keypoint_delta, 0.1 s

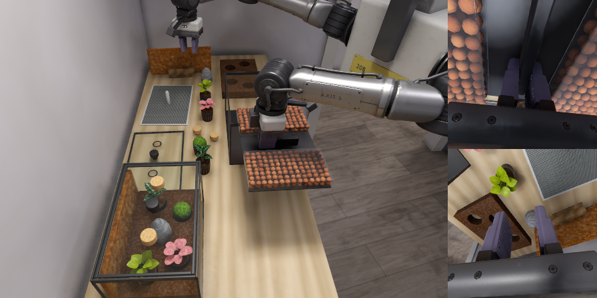R -126 493 1041, 0 100 0, -96 0 27, 32. L 106 506 550, 0 100 0, 6 0 -100, 12. Base. Camera 739, 0 70 72, 100 0 0

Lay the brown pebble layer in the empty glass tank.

R500500500 L495486552499501514501501490 B500500500
